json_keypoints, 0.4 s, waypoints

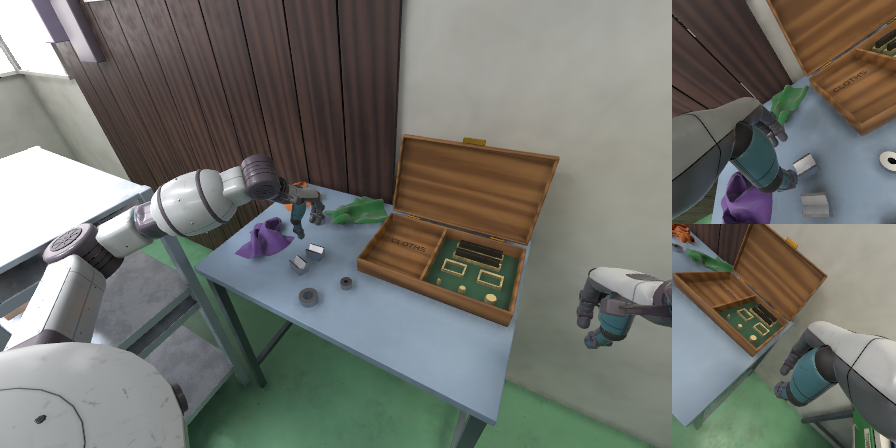R 709 -383 1055, 0 1 -100, 97 25 0, 5, tips 21 40 154, 24 77 155, 9 54 93. L 807 287 977, 0 -1 -100, -100 1 0, 56, tips 21 -20 153, 30 -96 154, 6 -96 154. Base. Camera 239 -206 1554, 65 45 -61, 52 -85 -8
{"right": {"points": [708.7, -383.6, 1174.5, 696.6, -385.6, 1054.5, 720.8, -379.4, 1054.5], "thumb": [21.1, 39.9, 153.6], "index": [23.5, 76.8, 154.8], "middle": [8.8, 54.0, 92.6]}, "left": {"points": [806.8, 287.3, 1097.4, 769.1, 286.9, 977.3, 844.8, 286.3, 977.5], "thumb": [21.2, -20.0, 153.2], "index": [29.6, -96.2, 154.4], "middle": [6.1, -96.0, 154.2]}, "base": [0.0, 0.0, 0.000]}

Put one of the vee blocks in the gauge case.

{"right": {"points": [709.1, -381.5, 1174.9, 696.9, -383.8, 1054.8, 721.2, -377.5, 1054.9], "thumb": [21.0, 39.5, 153.5], "index": [23.1, 76.1, 155.1], "middle": [8.8, 54.0, 92.8]}, "left": {"points": [808.4, 280.2, 1008.3, 772.5, 278.2, 888.3, 844.6, 281.3, 888.4], "thumb": [21.4, -21.9, 153.2], "index": [29.6, -93.8, 154.4], "middle": [6.1, -94.8, 154.2]}}
